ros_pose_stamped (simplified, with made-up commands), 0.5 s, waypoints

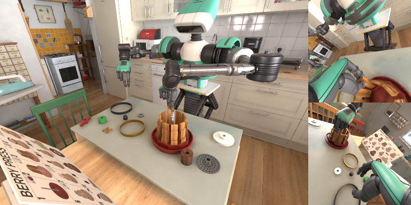R 426 -208 302, 0 1 -100, 70 71 0, 44, tips 15 17 124, 24 76 125, 7 76 126, -10 40 66, -22 39 60. L 414 121 262, 0 0 -100, 67 74 0, 4, tips 14 -34 124, 23 -52 126, 6 -54 125, -10 -43 56, -22 -42 51. Base. Camera 902 507 595, -62 -64 -45, -71 71 -3
right_pose: {position: {x: 0.4260, y: -0.2080, z: 0.3019}, orientation: {x: -0.378, y: -0.926, z: -0.004, w: 0.002}}
right_gripper: {position: 0.0445}
right_thumb: {thumb_x: 0.0152, thumb_y: 0.0168, thumb_z: 0.1244}
right_index: {index_x: 0.0237, index_y: 0.0763, index_z: 0.1252}
right_middle: {middle_x: 0.0067, middle_y: 0.0764, middle_z: 0.1255}
right_ring: {ring_x: -0.0096, ring_y: 0.0401, ring_z: 0.0662}
right_little: {little_x: -0.0216, little_y: 0.0389, little_z: 0.0599}
left_pose: {position: {x: 0.4144, y: 0.1209, z: 0.2620}, orientation: {x: -0.361, y: -0.932, z: -0.002, w: 0.002}}
left_gripper: {position: 0.0036}
left_thumb: {thumb_x: 0.0141, thumb_y: -0.0343, thumb_z: 0.1237}
left_index: {index_x: 0.0234, index_y: -0.0521, index_z: 0.1258}
left_middle: {middle_x: 0.0058, middle_y: -0.0535, middle_z: 0.1247}
left_ring: {ring_x: -0.0098, ring_y: -0.0430, ring_z: 0.0556}
left_little: {little_x: -0.0220, little_y: -0.0421, little_z: 0.0507}
base: {forward: 0.0000, left: 0.0000, turn_left: 0.000}

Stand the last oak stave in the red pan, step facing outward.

right_pose: {position: {x: 0.4260, y: -0.2077, z: 0.3015}, orientation: {x: -0.377, y: -0.926, z: -0.004, w: 0.002}}
right_thumb: {thumb_x: 0.0153, thumb_y: 0.0161, thumb_z: 0.1244}
right_index: {index_x: 0.0237, index_y: 0.0766, index_z: 0.1251}
right_ring: {ring_x: -0.0096, ring_y: 0.0401, ring_z: 0.0663}
right_little: {little_x: -0.0215, little_y: 0.0389, little_z: 0.0600}
left_pose: {position: {x: 0.4184, y: 0.1259, z: 0.2603}, orientation: {x: -0.337, y: -0.941, z: 0.005, w: 0.019}}
left_gripper: {position: 0.0000}
left_thumb: {thumb_x: 0.0166, thumb_y: -0.0547, thumb_z: 0.1159}
left_index: {index_x: 0.0207, index_y: -0.0408, index_z: 0.1212}
left_middle: {middle_x: 0.0052, middle_y: -0.0436, middle_z: 0.1196}
left_ring: {ring_x: -0.0099, ring_y: -0.0431, ring_z: 0.0552}
left_little: {little_x: -0.0216, little_y: -0.0422, little_z: 0.0509}
base: {forward: 0.0000, left: 0.0001, turn_left: 0.000}
